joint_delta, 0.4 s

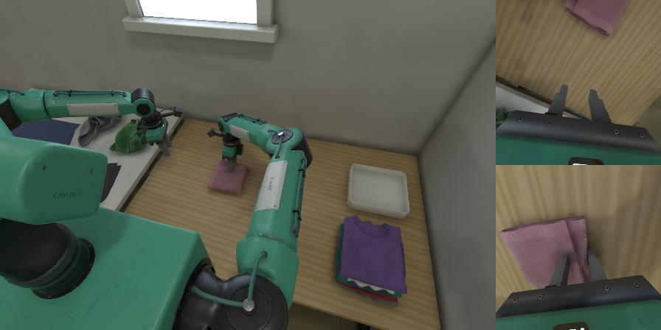R joints 84 1 -116 53 110 -73 -44, 658 14 20, -19 0 -98, 98 4 -19, 33. L joints 100 48 -109 106 97 -72 -15, 564 224 173, -1 -10 -99, -94 -33 5, 38. Torso joints 629. Base. Camera 16 -287 871, 60 22 -77, 28 -96 -5

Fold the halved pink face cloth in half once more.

R485489510463519464474492 B500500500
